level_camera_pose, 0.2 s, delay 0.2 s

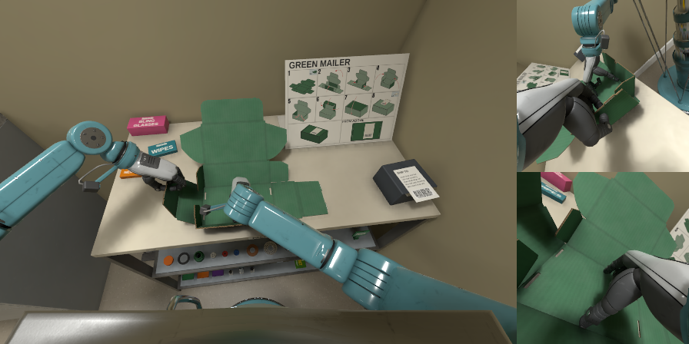R -66 605 318, -14 99 0, 7 1 100, 66, tips 15 -10 124, 15 100 126, 6 44 74. L -236 514 306, 0 100 0, -100 0 -10, 0, tips 17 -38 106, 20 -52 105, 6 -49 68. Base. Head 0 54. Camera 623, 0 81 58, 100 0 0
R484651329486599500507501600066t500500500i500500500m500500500 L441628327500600500400500490000t500500500i500500500m500500500 B500500500 E500500

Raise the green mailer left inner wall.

R484651329486599500507501600067t501500500i499503499 L441628327500600500400500490024t500524518i496467520m500503502
